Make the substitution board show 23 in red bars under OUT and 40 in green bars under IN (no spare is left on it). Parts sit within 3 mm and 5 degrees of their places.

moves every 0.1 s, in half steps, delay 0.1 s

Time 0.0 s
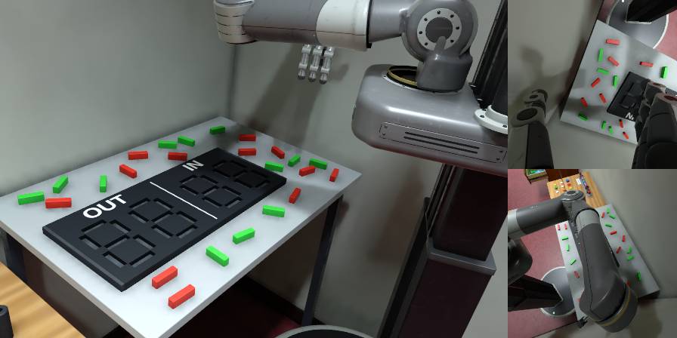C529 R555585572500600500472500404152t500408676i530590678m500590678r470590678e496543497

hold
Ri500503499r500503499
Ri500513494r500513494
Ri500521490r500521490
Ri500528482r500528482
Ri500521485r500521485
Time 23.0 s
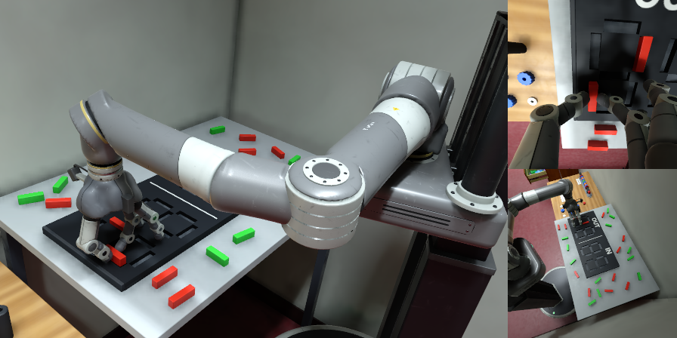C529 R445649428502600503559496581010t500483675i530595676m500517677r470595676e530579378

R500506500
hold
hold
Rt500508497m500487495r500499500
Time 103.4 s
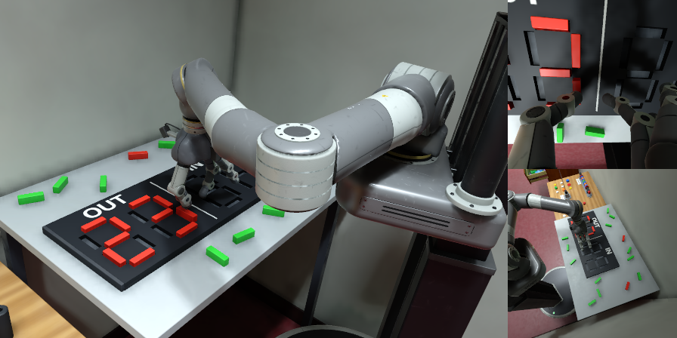C529 R480644477504600505559494581035t500470676i530617663m500528678r470616665e520570384

R498520497r500504496
R499518498r500504497
R500514500i500501499
Rt500498501
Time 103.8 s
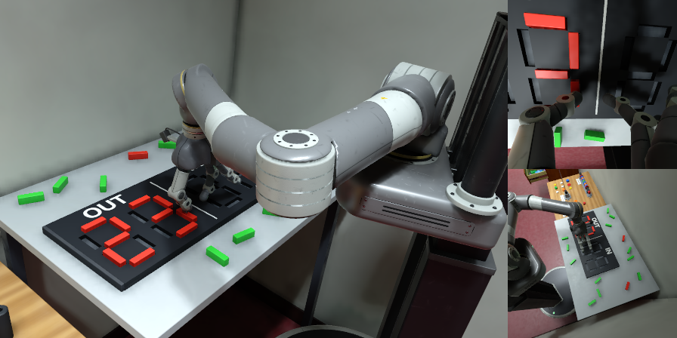C529 R480647477504600505559494581035t500470675i530624658m500529678r470621661e520572384

Rr500502498
Rt500497502
R500506500
R500494500t500496502
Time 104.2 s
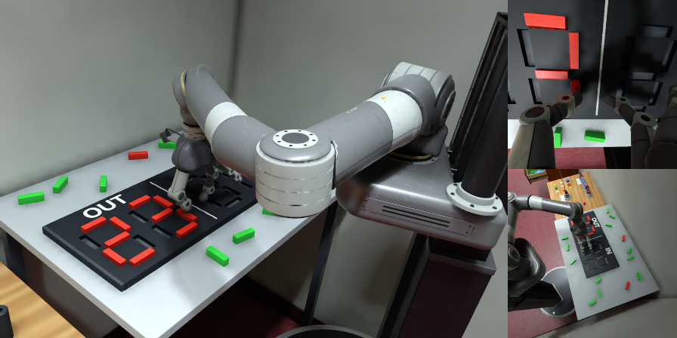C529 R480647477503600505559494581035t500471675i530624657m500529678r470625656e520572385

R502482496t500496502e506492494
R508474483t500498500e517488485
R516472465502502499500t500501499e533484473
R526482442500504500500e553494460
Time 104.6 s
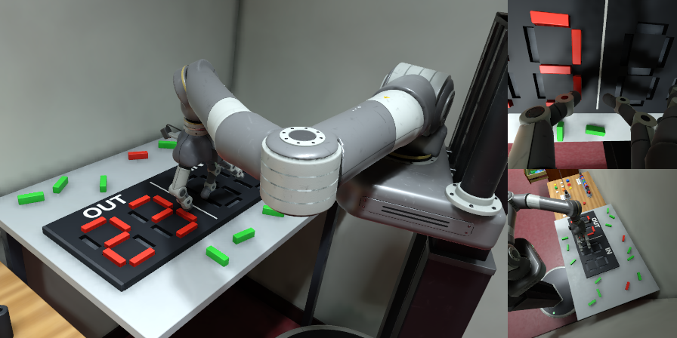C529 R481643474504600505559494580038t500467677i530624657m500529678r470625656e522570383

R534492425499504498500
R538498416500504500500
R538500413498506501500
R536508417
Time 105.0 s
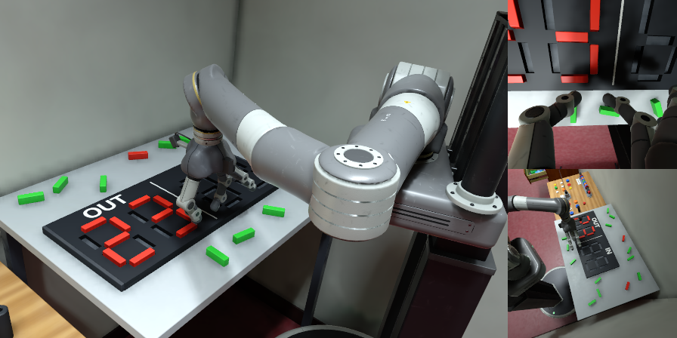C529 R489641457503600505562494578036t500469676i530624657m500529678r470625656e537570372

R534518425497504499500e583520468
R526522442e566526478
R517520459499502498500e543522490
R510512475
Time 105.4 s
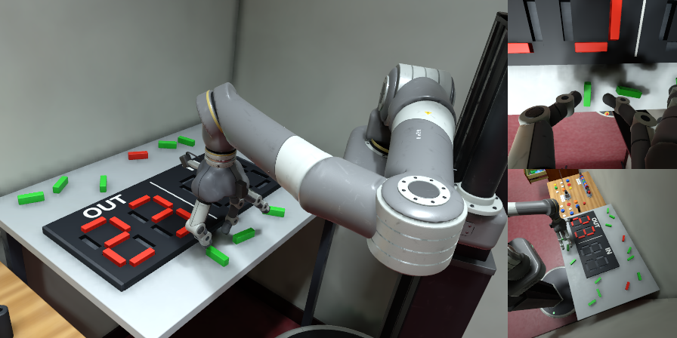C529 R495645442503600505564494577036t500469676i530624657m500529678r470625656e556575365

R506506487
R502504496
R500502500
hold
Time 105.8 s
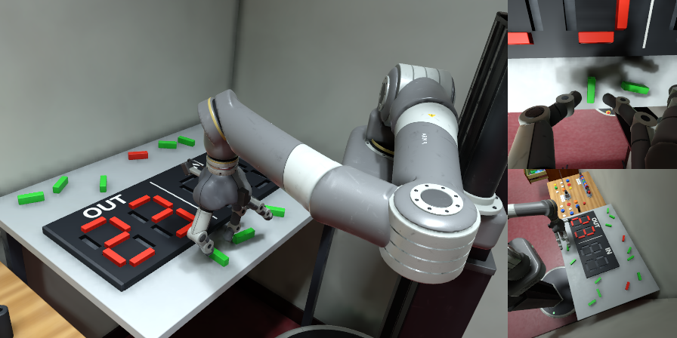C529 R496646440504600504564494576036t500469676i530624657m500529678r470625656e560577364

hold
R501512502498502501500t500504500m500496500
R500524504
R499526503t500504500m500496500
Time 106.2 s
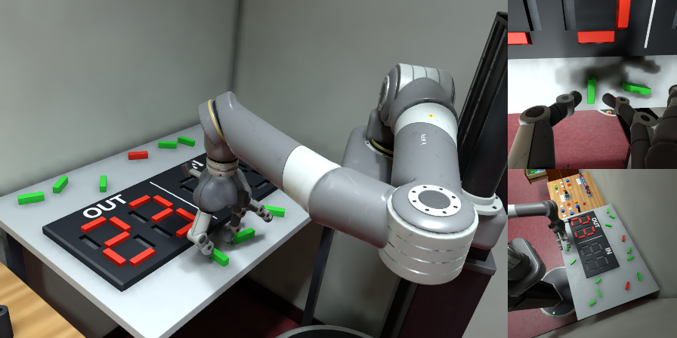C529 R497648440503600504565495576034t500470676i530624657m500527678r470625656e560577364

R500522500t500504500m500496500
R500516500t500504500m500496500
R501510502t500504500m500496500
R500504500t500504500m500496500
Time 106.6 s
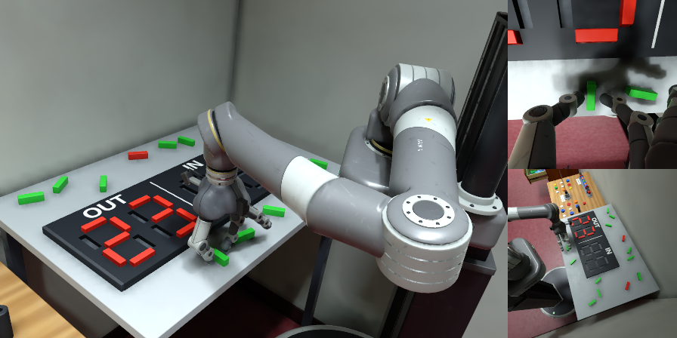C529 R496653440503600504565495576024t500475676i530624657m500522678r470625656e560581365

Rt500504500m500496500
Rt500504500m500496500
Rt500504500m500496500
Rt500504500m500496500
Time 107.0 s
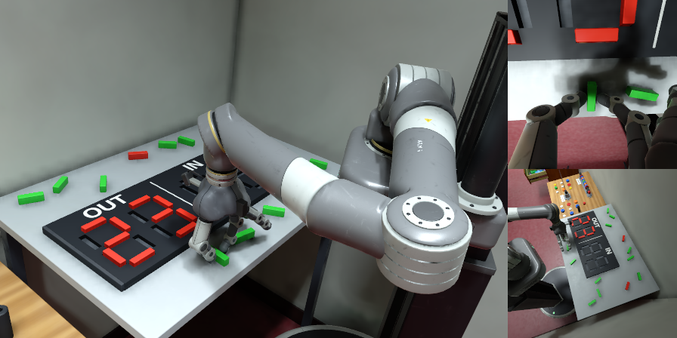C529 R496653440503600504565495576016t500479676i530624657m500518678r470625656e560582365

Rt500504500m500496500
Rt500502500m500497499r500499501
R500494500t500505498i500495504m500490496r500494505
R500488500t500509496i500493506m500484493r500493506
R501476502t500510496i500492506m500483493r500493506
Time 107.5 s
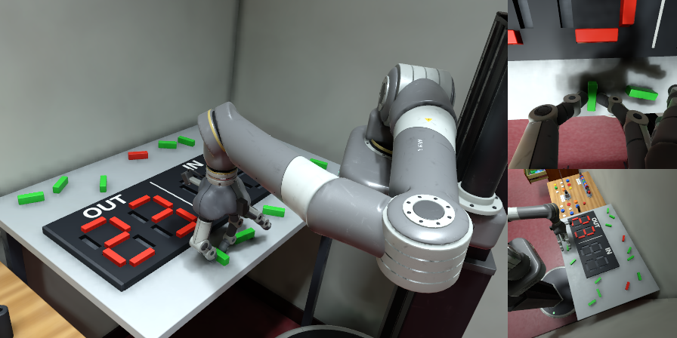C529 R496652440503600504565495576012t500481676i530622659m500516678r470622659e560581364

R500464504t500511495i500492506m500483493r500492506
R494458520t500511496i500492506r500492506
R485460540i500492505r500492506e449468512
R476472561500498500500i500492505r500492505e426472524
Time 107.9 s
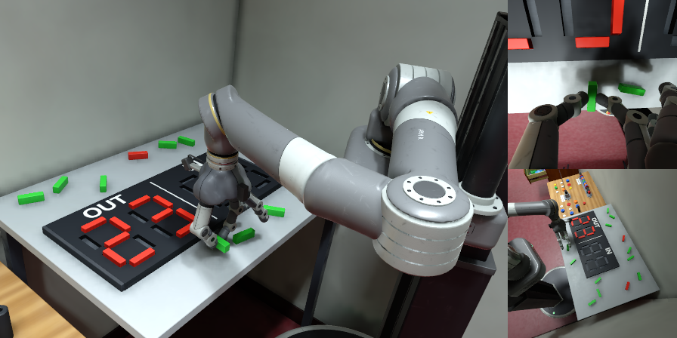C529 R495644443503600504565495576010t500482675i530613666m500515677r470613666e558575364

R471480579498496501500i500492505r500492505e407476536
R466488591i500492505r500492505e395478548
R464498595500498500500i500492505r500492505e398488555
R465500596501496502500i500491504r500492504
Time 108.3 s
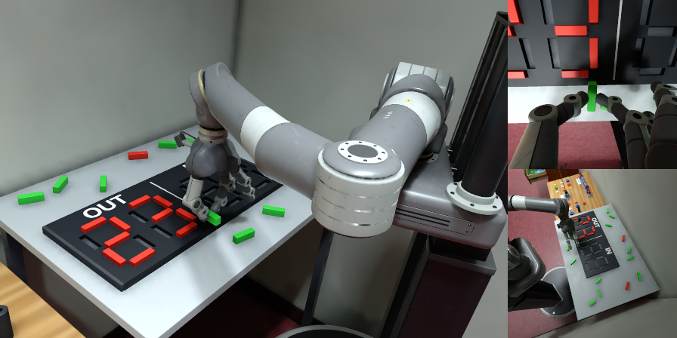C529 R489641461503600502563496577010t500481675i530603672m500515677r470604672e538569372

R465500596499496503500
R465502596i500495502
R464504595501498502500r500497501e422500576
R467510588501496502500e435510570
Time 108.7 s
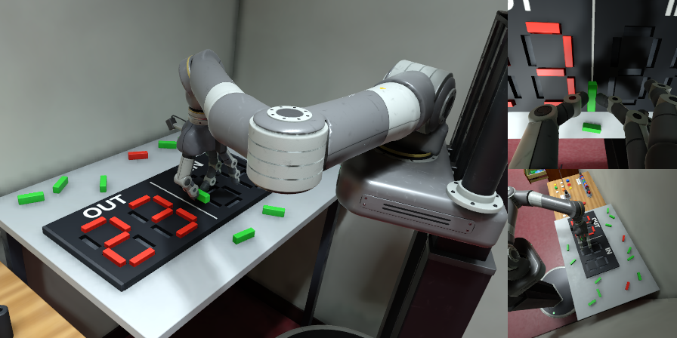C529 R481641482503600501561498579010t500482675i530596675m500515677r470597675e517565387

R471514579e444512569
R478518563499498503500e460512553
R484520543
R490512525
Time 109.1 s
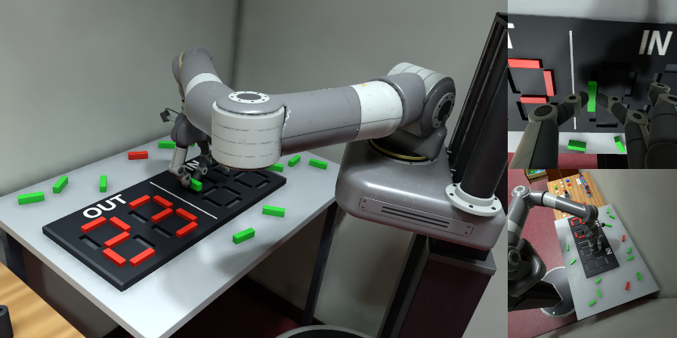C529 R475644498502600500560499580010t500482675i530595676m500515677r470595676e503567403

R496508512
R499504505
hold
hold
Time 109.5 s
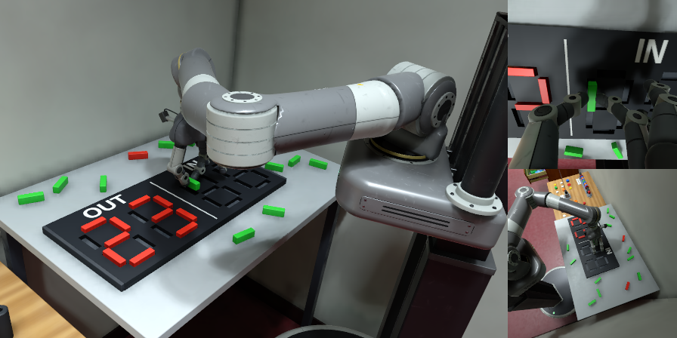C529 R474646501501600501560499580010t500482675i530595676m500515677r470595676e501568406

hold
R498506497503498501500
R498514497
R498514497500498500500
R500510500
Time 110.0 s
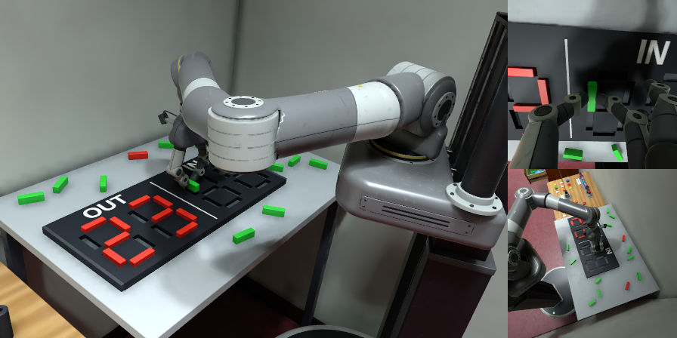C529 R474647500501600502559498581010t500482675i530595676m500515677r470595676e502570405

R500508500
R502506499
R500506500
R500508500
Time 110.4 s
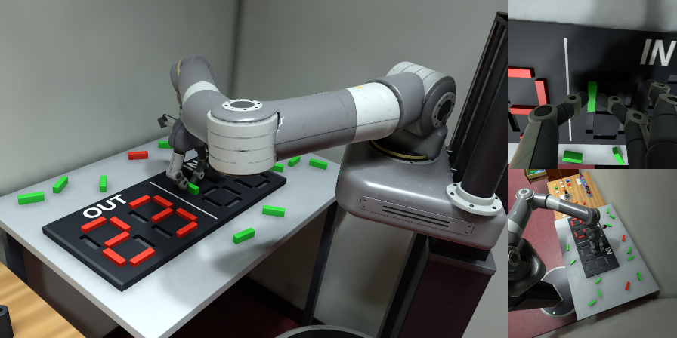C529 R473649500501600502558498581010t500482675i530595676m500515677r470595676e502571405

hold
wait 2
Rt500505498m500492497
R502500499t500500499m500499500
R502498499t500498500m500501500
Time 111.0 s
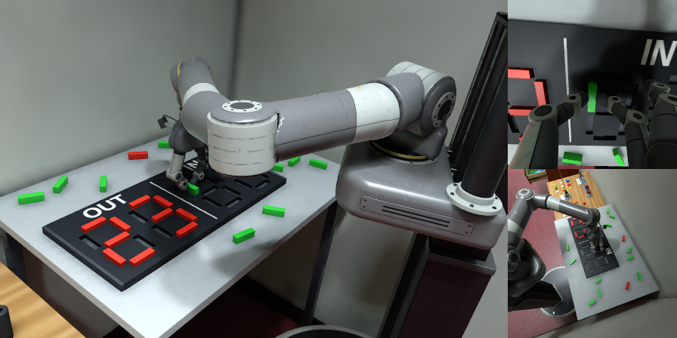C529 R473650500501600502559498581011t500481675i530595676m500516678r470595676e502571405

R501494502t500497500m500502500
R503482505502500499500t500496500m500504500
R506474510503502498500t500492500i500508496m500509500r500508496
R514476519503502498500t500491500i500519490m500511500r500518490
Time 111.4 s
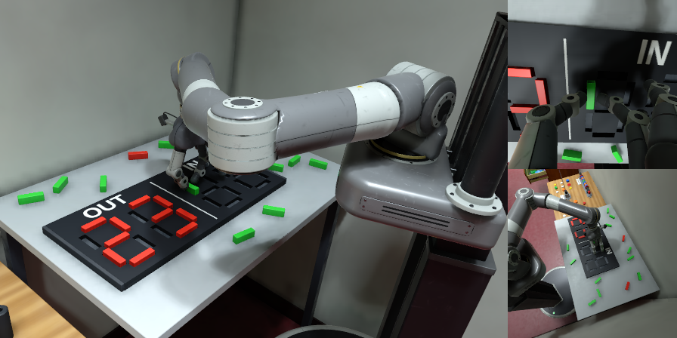C529 R474647501502600503559497581017t500478675i530595676m500519678r470595676e502570405

R518482526503500498500t500492500i500520489r500520488e493496511
R518490526502500496500i500519488r500519488e494504509
R517500520502500496500i500513490r500513490
R508510509r500509493
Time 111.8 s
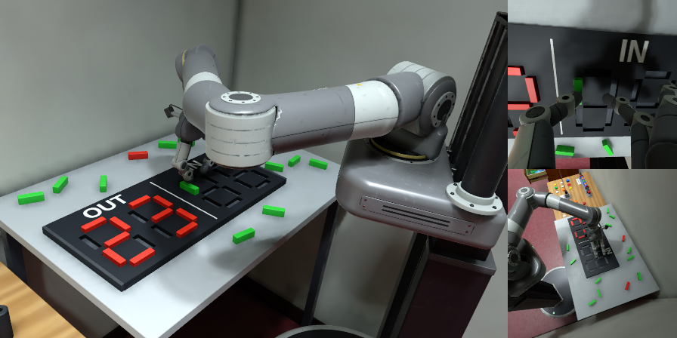C529 R478644506504600505559494580035t500470676i530617663m500528678r470618663e501569407

R500518500i500505496
R498520497i500505496r500505496
R499518498i500504496
R500514500
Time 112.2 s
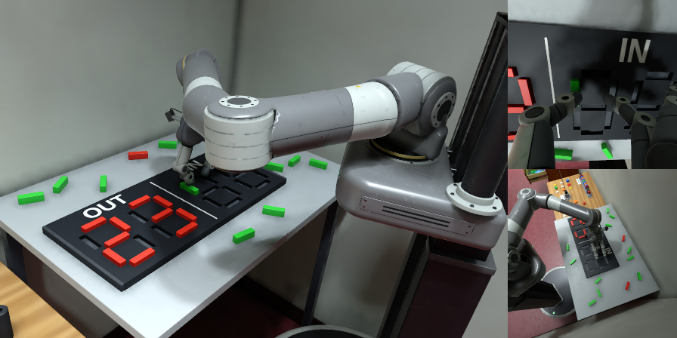C529 R478647506504600505559494581035t500470675i530624658m500529678r470623658e500571408

Rt500498501r500502498
R500508500502500499500t500497502i500504496
hold
Rt500496502
R500496500t500496502
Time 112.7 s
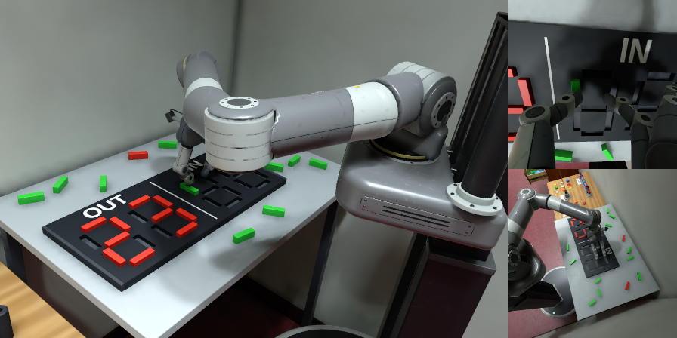C529 R478647506503600505559494581034t500471675i530622660m500529678r470623659e500571408

R497482499t500495502
R483474499502506499500t500498501
R463472497502512499500t500501500
R439482495500520500500e492506514
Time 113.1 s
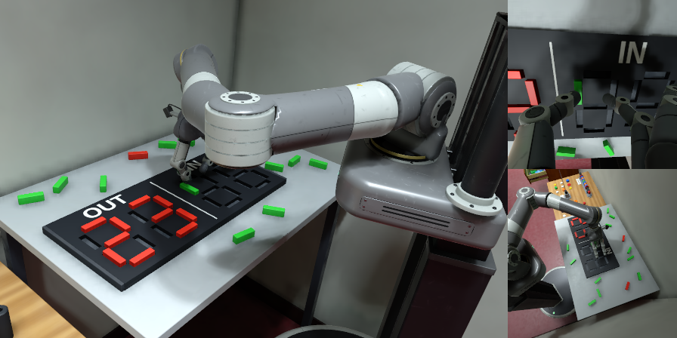C529 R475643506504600506562493579038t500467677i530622659m500529678r470623659e500569408

R421492494498526501500e489520521
R411498493498528501500t500501499
R408500491500530500500
R406500492501530502500
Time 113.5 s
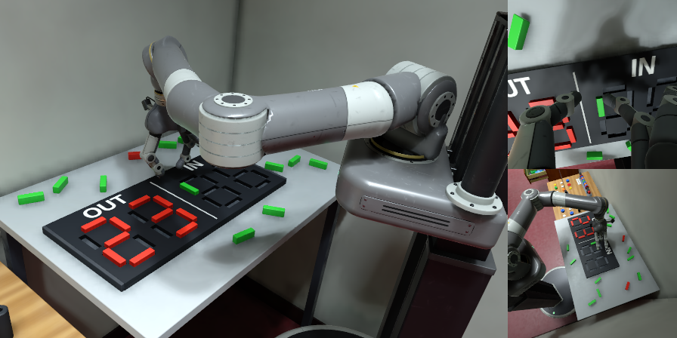C529 R458641505506600504576493565036t500469676i530622659m500529678r470623659e498571412

R406500492499530503500e483520541
R406500492499530503500e483522545
R406502492499530503500e484520550
R410508491499528505500
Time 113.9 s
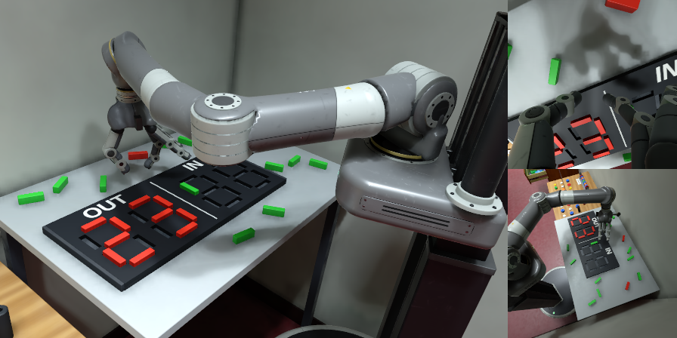C529 R437641503507600503589493545036t500469676i530622659m500529678r470623659e494576422

R420516492499526505500
R439520495499520503500
R456520497499514503500
R475514497500508504500
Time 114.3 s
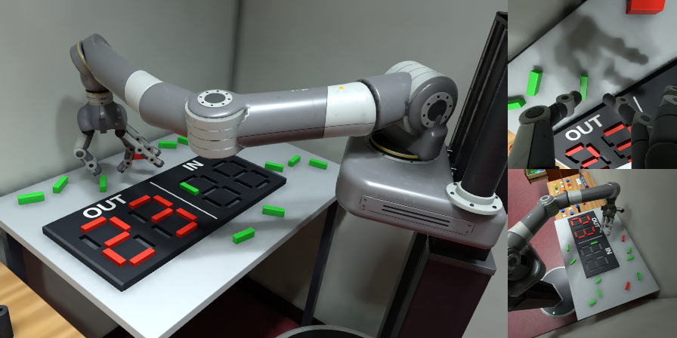C529 R421645501507600502596493529036t500469676i530622659m500529678r470623659e491579433

R487508498500504504500
R493502500
hold
hold
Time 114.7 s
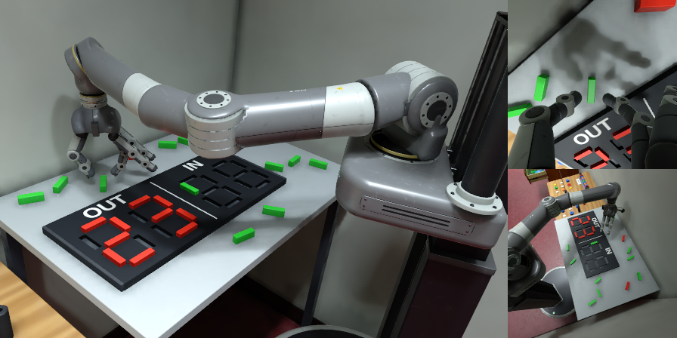C529 R418647501505600502597495526036t500469676i530622659m500529678r470623659e490580436

hold
R503512501500502500500t500504500i500503497m500497500r500502498
R503524501t500505500m500496500
R503528501m500496500e502522503
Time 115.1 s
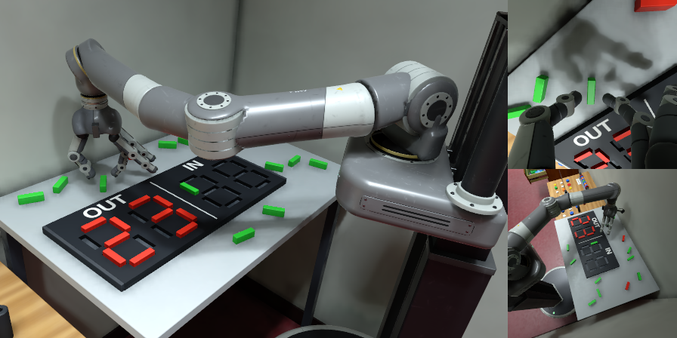C529 R419648501505600502597495525034t500470676i530622660m500528678r470623659e490580436

R500522500t500505500i500503497m500496500
R500514500t500505500m500496500
R500508500m500496500
R501504502t500504500m500496500
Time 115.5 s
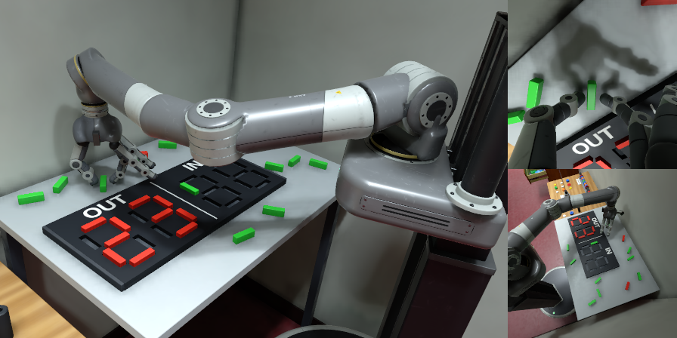C529 R419653501505600501597495525024t500476676i530621660m500523678r470622659e491584436

Rt500504500m500496500
Rt500504500m500496500
Rt500504500m500496500
Rt500504500m500496500
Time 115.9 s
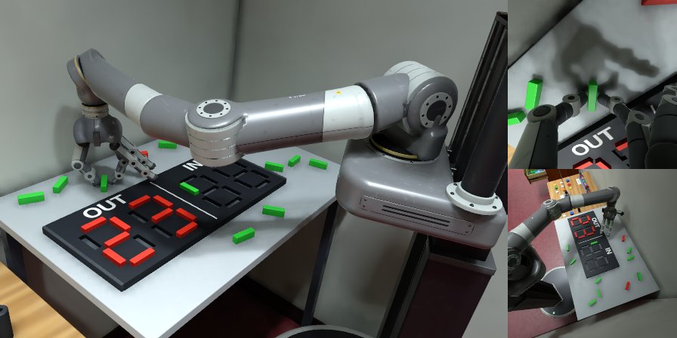C529 R419653501505600502597495525014t500480676i530621661m500518678r470622659e491584437

Rt500499500m500500501
Rt500503499i500503497m500494498r500502498
R500496500t500507497i500499501m500487495r500498502
R500488500t500511495i500495504m500483492r500494505
R500474500i500493506m500485493r500491507
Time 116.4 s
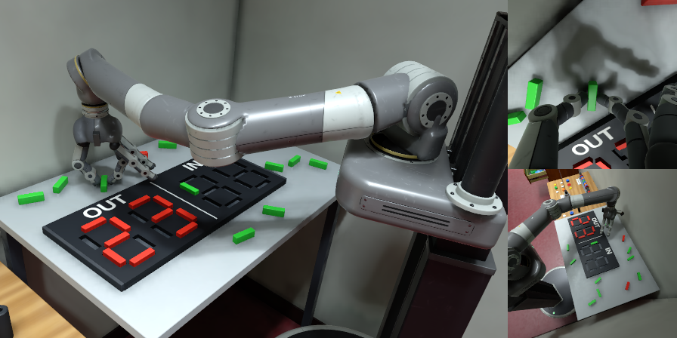C529 R419653501505600502597495525012t500481676i530620661m500516678r470621660e491584436

R504462500t500512496i500492506m500484494r500491507
R521458504500494500500i500493505r500494505
R541458510500488500500i500495503r500497502e505478469
R568468515498480501500i500498501m500484493e508484460
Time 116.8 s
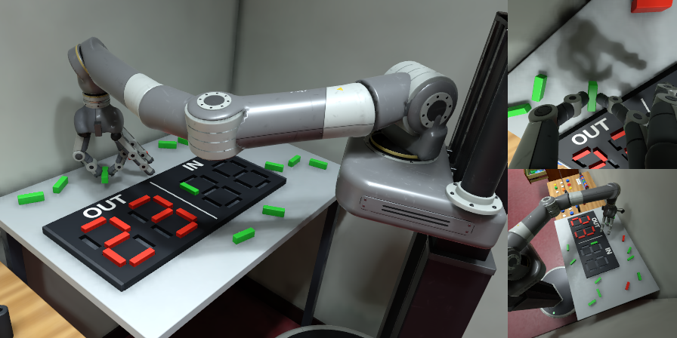C529 R421645501505600502596495527010t500482675i530610669m500516678r470610669e491579434

R587482520498474501500r500497502
R601494523499470498500
R605498522499470498500
R604500525499470498500e513482464
